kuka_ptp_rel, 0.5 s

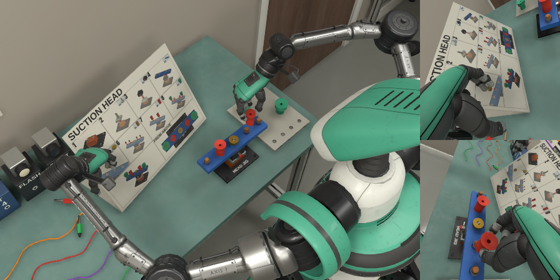R joints 110 48 -94 112 114 -56 -7, 421 -19 1024, -17 6 -98, 34 94 0, 10, tips 15 28 123, 16 63 125, 7 45 62, -10 42 56, -22 42 51. L joints 65 61 -23 75 95 -99 -52, 521 419 1051, 1 0 -100, -51 86 0, 65, tips 15 -7 125, 24 -87 126, 7 -87 125, -10 -41 66, -21 -39 59. Torso joints 236. Base. Camera -102 610 2099, 41 -37 -83, -68 -74 -1

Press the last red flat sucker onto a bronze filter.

R: PTP_REL {A1 -0.27, A2 -1.68, A3 -0.65, A4 -0.48, A5 -0.67, A6 1.10, A7 0.28}
R: GRIP(0.0)
L: PTP_REL {A1 -0.02, A2 -0.07, A3 -0.05, A4 -0.25, A5 -0.04, A6 0.03, A7 -0.20}
L: GRIP(65.2)
